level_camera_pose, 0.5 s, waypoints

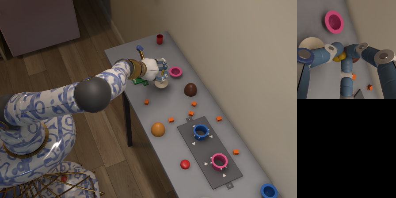R 66 1054 916, 61 60 52, 79 -39 -48, 8, tips 0 -14 146, 7 4 144, -12 8 146. Base. Camera 1181, 0 81 59, 100 0 0
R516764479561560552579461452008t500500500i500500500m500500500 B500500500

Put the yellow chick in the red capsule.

R514766527551561561586462466000t500505498m502495498
